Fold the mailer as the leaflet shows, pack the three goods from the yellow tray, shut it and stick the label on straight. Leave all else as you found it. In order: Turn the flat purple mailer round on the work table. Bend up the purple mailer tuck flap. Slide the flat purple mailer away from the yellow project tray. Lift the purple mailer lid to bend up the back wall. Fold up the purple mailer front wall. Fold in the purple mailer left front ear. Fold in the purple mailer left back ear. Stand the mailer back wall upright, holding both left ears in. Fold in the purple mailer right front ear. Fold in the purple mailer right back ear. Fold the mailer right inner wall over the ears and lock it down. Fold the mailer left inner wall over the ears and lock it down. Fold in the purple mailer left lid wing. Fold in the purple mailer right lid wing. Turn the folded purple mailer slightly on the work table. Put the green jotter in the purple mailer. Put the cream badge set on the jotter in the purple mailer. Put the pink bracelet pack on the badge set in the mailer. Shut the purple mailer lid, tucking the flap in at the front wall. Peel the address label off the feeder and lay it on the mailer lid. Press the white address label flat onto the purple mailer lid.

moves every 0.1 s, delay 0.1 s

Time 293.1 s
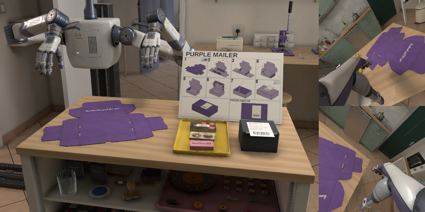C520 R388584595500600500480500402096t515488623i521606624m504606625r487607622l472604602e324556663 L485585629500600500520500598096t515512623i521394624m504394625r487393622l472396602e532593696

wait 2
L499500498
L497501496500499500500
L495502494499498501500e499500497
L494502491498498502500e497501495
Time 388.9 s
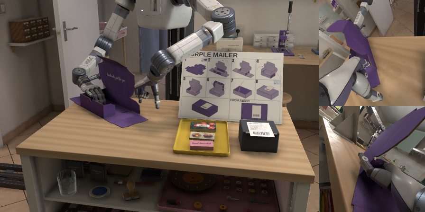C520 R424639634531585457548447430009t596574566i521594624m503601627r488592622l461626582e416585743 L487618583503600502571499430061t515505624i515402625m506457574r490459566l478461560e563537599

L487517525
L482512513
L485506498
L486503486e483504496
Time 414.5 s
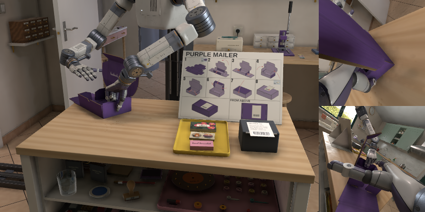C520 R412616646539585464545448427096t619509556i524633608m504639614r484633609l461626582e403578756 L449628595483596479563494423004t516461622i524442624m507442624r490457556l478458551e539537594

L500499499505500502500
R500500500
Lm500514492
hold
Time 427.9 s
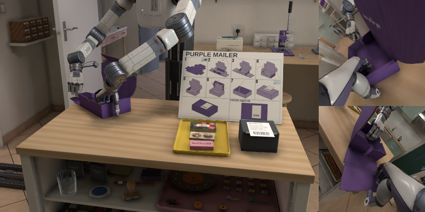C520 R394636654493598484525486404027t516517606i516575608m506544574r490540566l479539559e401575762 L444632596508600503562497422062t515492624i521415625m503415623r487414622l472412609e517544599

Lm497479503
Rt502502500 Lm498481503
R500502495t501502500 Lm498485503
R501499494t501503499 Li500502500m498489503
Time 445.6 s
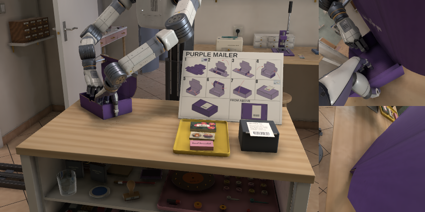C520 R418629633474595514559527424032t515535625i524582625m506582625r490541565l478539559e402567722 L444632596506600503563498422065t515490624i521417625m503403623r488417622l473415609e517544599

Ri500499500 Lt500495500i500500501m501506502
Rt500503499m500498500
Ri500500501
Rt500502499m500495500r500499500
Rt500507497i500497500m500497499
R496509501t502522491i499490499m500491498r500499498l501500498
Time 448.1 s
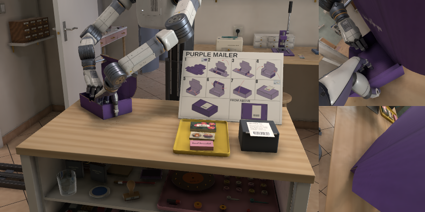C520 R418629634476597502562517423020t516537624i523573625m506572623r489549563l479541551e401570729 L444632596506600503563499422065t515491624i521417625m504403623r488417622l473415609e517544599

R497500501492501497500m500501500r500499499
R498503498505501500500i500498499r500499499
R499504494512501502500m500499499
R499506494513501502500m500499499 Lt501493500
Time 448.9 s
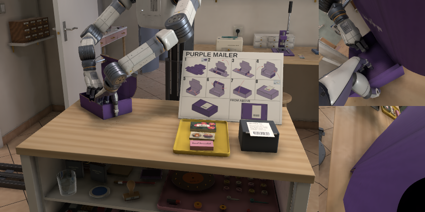C520 R418630633474595516559529425022t515536624i523573624m506572623r489548562l479541551e403567721 L444632596507600503563498422065t515491624i521418625m504403623r488417622l473415609e517544599

Rt500505498
R498505499
Rt500502499i501500501m500501502r501492504l500498508
Rt502516494i500493500m500494500r501493503l500498507
R497505499t504530486i499485497m500486496r501496501l500500503
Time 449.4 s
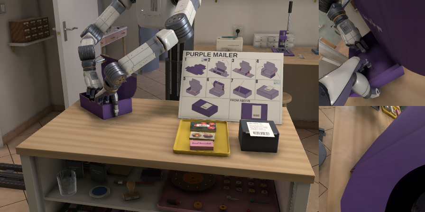C520 R418630633474595516559529425022t515536623i523573624m506573624r489543564l479539555e403567721 L444632596507600503563498422065t515491624i521418625m504403623r488417622l473415609e517544599

R497506501t505536481i498483496m500484494r500500497l501501498
R496505501t505536480i498483495m499484494
R496505501t505536480i499485496r500501498l501501498
R496504502m500489496r500500498l500500498
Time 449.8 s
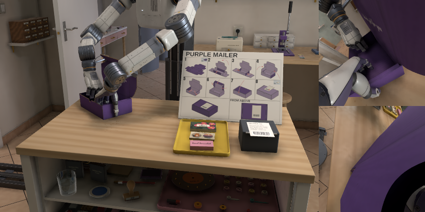C520 R418630634473595517560531426011t516539622i522565623m506565623r489545562l479540555e403567721 L444632596507600503563498422065t515491624i521417625m504403623r488417622l473415609e517544599

Ri499490497m500492497r500500499l500500498
Rl500500498
R496504501r500499499l500501498
hold
R496505501l500501499
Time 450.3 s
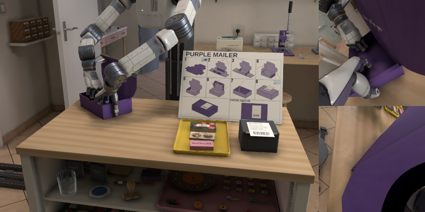C520 R417630634472594518560531427006t516541622i522563623m506563622r489548562l478541551e403567721 L444632596506600503563498422065t515490624i521417625m504403623r488417622l473415609e517544599

Rl500501499
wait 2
R496505502t503529484i500492497m500495498
R495504502498502498500t502522489i500496499m500498500
R495503503494501498500t501518492i500498499m500500501
R495502504489500498500t501515494i500499500m500502501
R495500505484500496500t500513495i501500500m500503501
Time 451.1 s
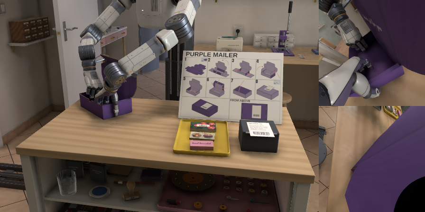C520 R417630634472595512561527426008t516541622i523564623m506564623r489549563l478542551e402568724 L444632596506600504562499422065t515490624i521417625m504403623r488417622l473415609e517544599

R495499505482501495500t500512495i500501500m500501499
R495498503486501499500t500512495
R495498502492501504500t500512495
R496501501t500514495i500499500m500499500
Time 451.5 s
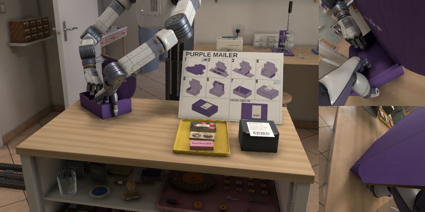C520 R417628635473596497562515423009t517540623i523565623m506565622r489548562l478542551e400570732 L443632596506600503562498422065t515489624i521416625m504402623r488417622l474415609e517544599

Rt500509497 Lt501494500i500503500m500508502
Rt500507498i500497500r500498499
R499502497 Li500502500
R499502497501500500500m500498500 L499502497500500500500
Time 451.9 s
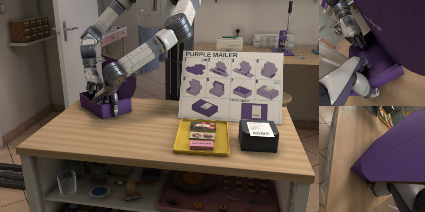C520 R416628635472596494561514422007t517543622i523566624m506565623r489546560l478542551e400571734 L443632596506600503562499422065t515489624i521416625m504402623r488417622l473415609e517544599

Rt500508497i500497499r501499499
Rm500498500r501499499 L498503498
Rr500499499 Lt500494500i500502501m500503501r500502500l499502500
Rt500509497r500499498 L499503501
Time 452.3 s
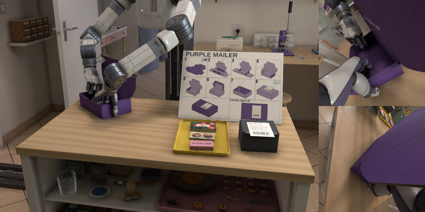C520 R416628635471596495561515422007t517543622i523565624m506565623r490545559l478542551e400571734 L443632596505600504562500422059t515488625i521418625m504408625r488417622l473415609e518544599

L500506500499500497500t500496500i500501500
R501501499499500499500 L503515500497500493500t501497500i500499500
R501500500498500499500m500498499r500499498 L506521500496499491500m500502501
R501501499i499496500 L507522499496500492500t500498500i500498500
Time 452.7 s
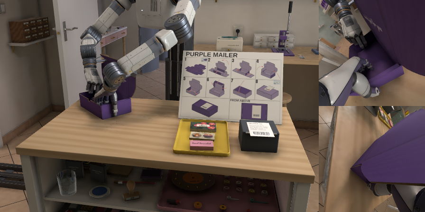C520 R416628636472596494561513422007t516544623i523566624m506565624r490544557l478542551e400571735 L443632596508600502563497422060t515489625i521420625m504409623r488418622l473417609e516544599

Rt502508497m500496499
hold
R500501497500500500500i500495499
hold
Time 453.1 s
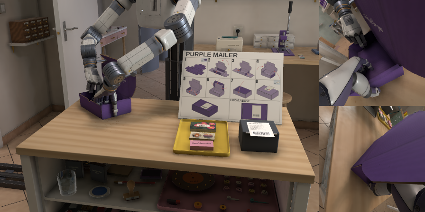C520 R417628635472596493561512422007t516543623i523565625m506565624r490543556l478542551e400571735 L443632596508600503562497422060t514489625i521420625m504409623r488418622l473417609e516544599

Rt503509497 Lt501498500
R500503497
R500506497501500499500 Li500497501
R500509496
R500511497
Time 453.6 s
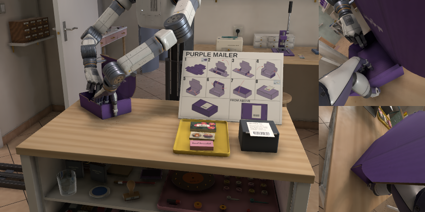C520 R417628635472596493561512422006t516543623i523565625m506564623r490543556l478542551e400571735 L443632596508600502562497422060t515489625i521420625m504409623r488418622l473417609e516544599

R500512497t502511496
R500515498
R499517498
R499518499t500513495
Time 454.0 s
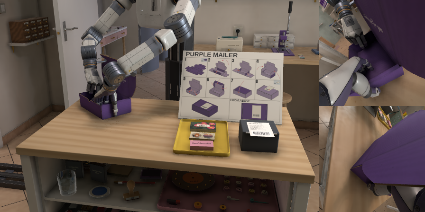C520 R417629635472596492561511422007t517541624i523563624m506562623r490543554l478542551e401572734 L443632596508600502563497422060t515490625i520420625m503409623r488418622l473417609e516544599

R499519499i500499500
R499520500503500499500
hold
hold
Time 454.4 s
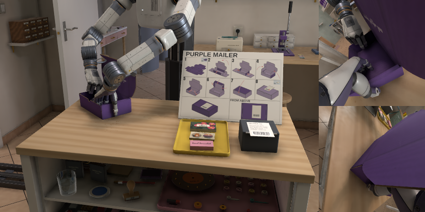C520 R417629634472596492561512422007t517540624i523562624m506562623r490543553l478542551e401572734 L443632596508600502563497422060t515490625i520420625m503409623r488418622l473417609e516544599

R499521500
R499522500
R499523501
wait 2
R499524501
R499525502
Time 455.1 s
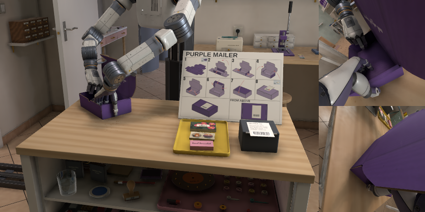C520 R417629634471595492561512422008t517538624i523562624m506561623r490543552l478542551e401572734 L443632596508600502563497422060t515490625i520420625m503409623r488418622l473417609e516544599

R498526502
hold
hold
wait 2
R497504495501500499500 L497505496501500499500
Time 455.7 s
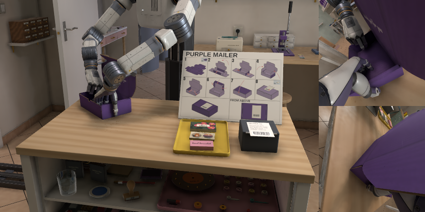C520 R417630634471595492561512422009t517537625i523562624m506561623r490543552l478542551e401572734 L443632596508600502563496422061t515490625i520420625m503409623r488418622l472417609e516544599

hold
L497505496
hold
hold
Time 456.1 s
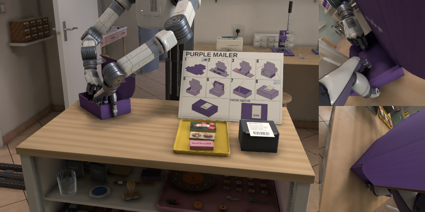C520 R417629633470595492561513422008t517539624i523562624m506561623r490543554l478542551e401572733 L443631595507600504563498422062t515491625i521417626m504410624r488418622l473417609e516545599

R500518503 L505515501497501495500t501495500i500501500
R500528506501501498500 L509523502496501493500t501494500
R500530508 L510524501496501493500
L510525500
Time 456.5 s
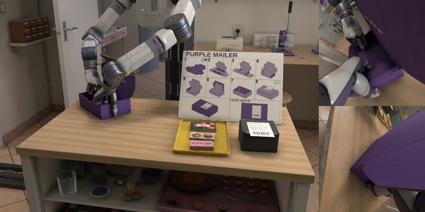C520 R417630633471595491561511422009t517538625i523562624m506561623r489543553l478542551e402572733 L443631595508600501563496423063t514491625i520417625m502410623r488418622l472417609e516544600

L509525500
hold
Lt501495500
R497503497500500499500 L497504497500500499500
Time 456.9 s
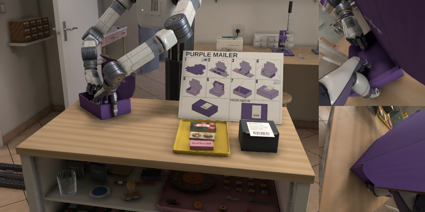C520 R417630633470595491561512422009t517537625i523562624m506561623r489543553l478542551e402572733 L443631595507600502563496423063t514491625i520417625m502410623r488418622l472417609e516544599

hold
L497504498
hold
hold
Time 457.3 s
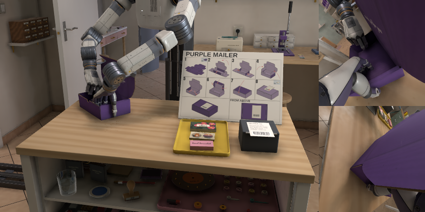C520 R416629632470595492561512422008t517539624i523562624m506561623r490543554l478542551e401572733 L442631594506600502564498423062t514491625i521418626m504410625r488418622l472417609e517545599

R501517504501501498500 L505514502499501495500
R502528508502501497500 L510523504498502493500t501496500
R502529510 L511524504
R501529510 L510524503498502494500
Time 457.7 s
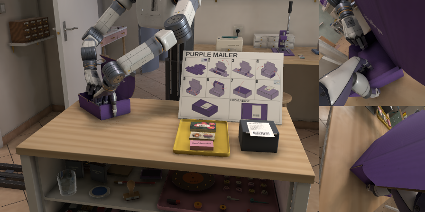C520 R417630632471595491561511422009t517537625i523562624m506561623r489543554l478542551e402572733 L443631595508600501563496423062t513491625i519418625m502410623r488418622l472417609e516545600

Li502499500m502500502
L509524502498502493500t502496500
hold
hold
R497503497500500500500 L497503497500500500500
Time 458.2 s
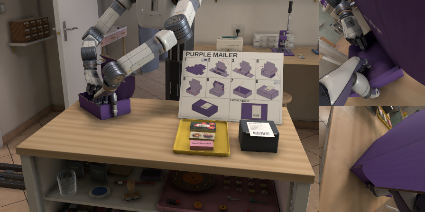C520 R417630632471595491561512422009t517537625i523562624m506561623r489543553l478542551e402572733 L443632595508600502563497423063t514491624i520418625m502410623r488418622l472417609e516545600

hold
hold
L500503501499501497500
L500504501
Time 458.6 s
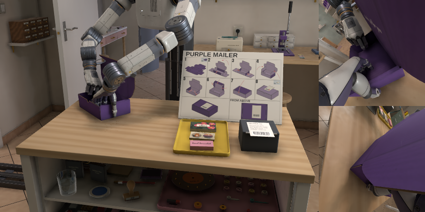C520 R416629632470595492561513422008t517539624i523562624m506561623r490544555l478542551e401572733 L442631594506600502564498423063t515492624i521417625m504411624r488418622l472417609e517545599

R500508501500500498500 L501507502499501497500
R502519507501501497500 L507516504498502494500
R503528511502501497500 L511523506498502492500
R502529512 L511523505
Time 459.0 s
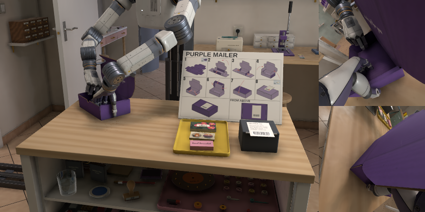C520 R416629632471595491561511422009t517538625i523562624m506561623r489543554l478542551e402572733 L442631594508600502563496422063t514492624i521417625m502411623r488418622l472417609e516545600

L511523504
L509523502498502493500
hold
hold
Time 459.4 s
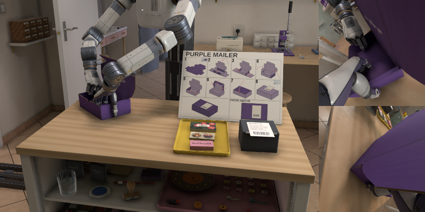C520 R417630632471595491561512422009t517537625i523562624m506561623r489543554l478542551e402572733 L443632595508600502563497423063t514492624i520417625m502411623r488418622l472417609e516545600

R497503497500500500500 L497503498500500500500
hold
hold
R500503500 L500503501499501497500
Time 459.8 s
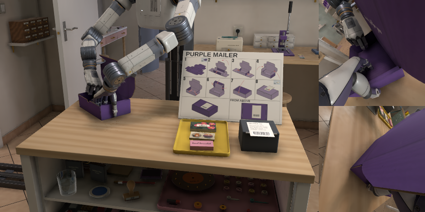C520 R416629631470595492561513422008t517538625i523562624m506561623r490543554l478542551e401572732 L442631594506600503564499423063t515492624i521417625m504412624r488418622l472417609e517546600

hold
R500505500 L500505501
R501515505501501498500 L505513503498501496500
R502526511502501497500 L510521504497502493500
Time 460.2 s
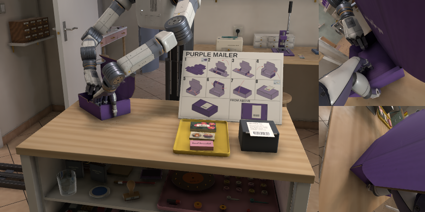C520 R416629631470595492561512422008t517539625i523562624m506561623r490544555l478542551e402572733 L442631594507600503564498423063t515492624i521417625m504411624r488418622l472417609e517546600

R502529513 L510523504497503492500
R502529513503500497500
L509523502
hold
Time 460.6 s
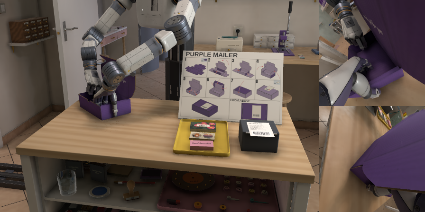C520 R417630632471595491562511422009t516538625i523562624m506561623r489543554l478542551e402572732 L443632595509600502563496422064t514492624i520417625m502411623r488418622l472417609e516546600

hold
R497503498500500500500 L497503498500500500500
hold
hold
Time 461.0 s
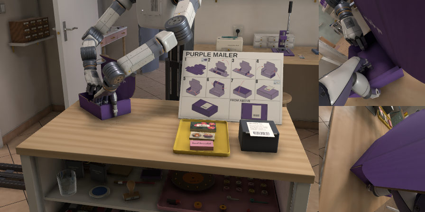C520 R417629632471595493562514423008t516538624i523562624m506561623r489543554l478542551e402572732 L443631595507600503563498422063t514492624i521417625m503411624r488418622l472417609e517546600

R500503500 L500503501
hold
hold
R501512503500501498500 L503510502499501496500
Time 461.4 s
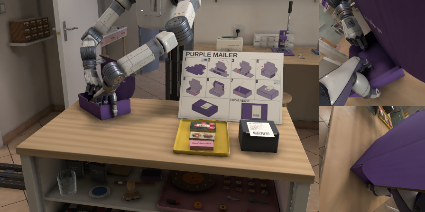C520 R416629632471595492562513422008t517539624i523562624m506561623r490544555l478542551e401572732 L442631594507600503563498422063t515492624i521417625m504411624r488418622l472417609e517546600

R502524509501501497500 L508519504498502493500
R502528512502501497500 L510523505498502493500
R501529512 L510523504
R500528511503501498500 L509523502498501494500
